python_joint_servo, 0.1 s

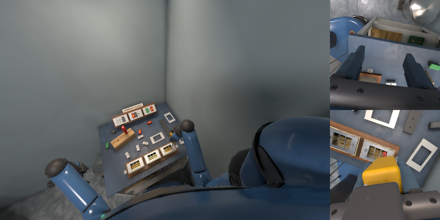R joints 0 -9 127 12 -103 -36, 410 -171 216, 25 20 -95, 64 -77 0, 46. L joints 35 -4 117 0 -113 -115, 341 400 175, 0 0 -100, 99 17 0, 72. Torso joints 831. Base. Camera 103 -21 932, 60 -18 -78, -28 -96 0
right.servo_j([0.003, -0.164, 2.223, 0.211, -1.801, -0.626])
right.gripper.move(0.046)
left.servo_j([0.616, -0.070, 2.034, 0.003, -1.964, -2.014])
left.gripper.move(0.072)
torso.move(0.831)
base.move(0.000, 0.000, 0.000)

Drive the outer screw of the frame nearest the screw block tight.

right.servo_j([0.007, -0.171, 2.200, 0.215, -1.770, -0.635])
right.gripper.move(0.036)
left.servo_j([0.613, -0.067, 2.030, 0.002, -1.964, -2.011])
